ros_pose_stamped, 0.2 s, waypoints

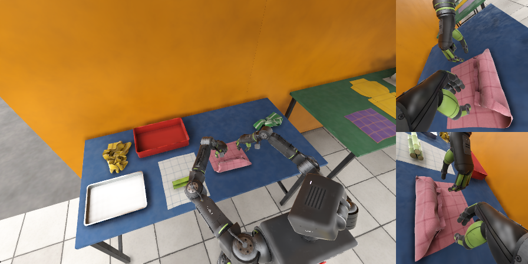R 611 -105 871, -2 1 -100, 69 72 -1, 26, tips 15 26 124, 24 67 126, 6 67 125, -10 40 66, -21 39 59. L 615 54 873, 0 0 -100, -33 94 0, 39, tips 15 -20 124, 21 -74 125, 4 -74 125, -12 -75 121, -27 -76 109. Base. Camera -35 405 1909, 64 -19 -74, -31 -95 -2
right_pose: {position: {x: 0.6108, y: -0.1055, z: 0.8712}, orientation: {x: -0.374, y: -0.927, z: -0.001, w: 0.012}}
right_gripper: {position: 0.0260}
right_thumb: {thumb_x: 0.0149, thumb_y: 0.0262, thumb_z: 0.1244}
right_index: {index_x: 0.0240, index_y: 0.0672, index_z: 0.1258}
right_middle: {middle_x: 0.0063, middle_y: 0.0673, middle_z: 0.1253}
right_ring: {ring_x: -0.0097, ring_y: 0.0399, ring_z: 0.0656}
right_little: {little_x: -0.0214, little_y: 0.0390, little_z: 0.0593}
left_pose: {position: {x: 0.6151, y: 0.0541, z: 0.8726}, orientation: {x: -0.169, y: 0.986, z: 0.002, w: 0.002}}
left_gripper: {position: 0.0390}
left_thumb: {thumb_x: 0.0151, thumb_y: -0.0200, thumb_z: 0.1241}
left_index: {index_x: 0.0208, index_y: -0.0741, index_z: 0.1251}
left_middle: {middle_x: 0.0038, middle_y: -0.0737, middle_z: 0.1253}
left_ring: {ring_x: -0.0124, ring_y: -0.0748, ring_z: 0.1214}
left_little: {little_x: -0.0275, little_y: -0.0764, little_z: 0.1093}
base: {forward: 0.0000, left: 0.0000, turn_left: 0.000}

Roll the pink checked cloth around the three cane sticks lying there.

right_pose: {position: {x: 0.6117, y: -0.1061, z: 0.8765}, orientation: {x: -0.374, y: -0.927, z: -0.005, w: 0.005}}
right_gripper: {position: 0.0265}
right_thumb: {thumb_x: 0.0149, thumb_y: 0.0259, thumb_z: 0.1244}
right_index: {index_x: 0.0240, index_y: 0.0671, index_z: 0.1258}
right_middle: {middle_x: 0.0063, middle_y: 0.0670, middle_z: 0.1253}
right_ring: {ring_x: -0.0098, ring_y: 0.0408, ring_z: 0.0649}
right_little: {little_x: -0.0210, little_y: 0.0397, little_z: 0.0593}
left_pose: {position: {x: 0.6163, y: 0.0543, z: 0.8768}, orientation: {x: -0.177, y: 0.984, z: 0.002, w: 0.003}}
left_gripper: {position: 0.0388}
left_thumb: {thumb_x: 0.0146, thumb_y: -0.0198, thumb_z: 0.1238}
left_index: {index_x: 0.0208, index_y: -0.0740, index_z: 0.1251}
left_middle: {middle_x: 0.0038, middle_y: -0.0738, middle_z: 0.1253}
left_ring: {ring_x: -0.0123, ring_y: -0.0749, ring_z: 0.1213}
left_little: {little_x: -0.0271, little_y: -0.0765, little_z: 0.1091}
base: {forward: 0.0001, left: 0.0008, turn_left: 0.000}
